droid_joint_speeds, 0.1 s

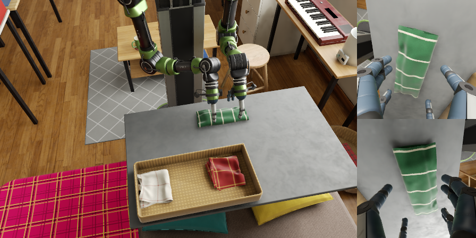R joints -51 1 113 -32 -87 -128, 409 74 74, 0 6 -100, -99 10 0, 102, tips 0 -60 146, 12 58 147, -12 59 147. L joints -7 -20 133 -6 -72 -166, 409 188 73, 0 -6 -100, 99 11 -1, 101, tips 0 60 146, 12 -58 147, -12 -59 147. Torso joints 606. Base. Camera 1277 -170 1115, -63 5 -78, 15 99 -5

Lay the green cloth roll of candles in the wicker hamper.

[-0.01, -0.07, -0.16, -0.01, 0.19, 0.13, 0.19, 0.000, 0.000, 0.000, 0.000, 0.000, 0.000, 0.000, 0.000, 0.000, 0.03, -0.07, -0.19, 0.08, 0.26, -0.08, 0.19, 0.000, 0.000, 0.000, 0.000, 0.000, 0.000, 0.000, 0.000, 0.000, 0.000, 0.000, 0.000, 0.00]
